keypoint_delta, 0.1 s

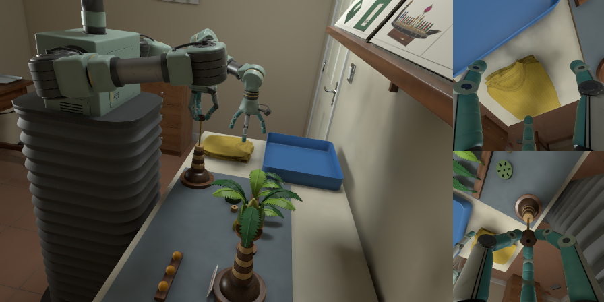R -52 377 1052, 1 100 -1, -99 1 17, 22, tips 0 -20 146, 17 10 147, -16 9 146. L 136 509 1267, 0 100 0, -18 0 -98, 142, tips 0 82 147, 71 -41 147, -71 -41 147. Base. Camera 648, 4 43 90, 100 -10 0

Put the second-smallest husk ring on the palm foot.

R499514500487501503515500498t500504499i495496498m504497498 L500500500500500500500500500 B500500500
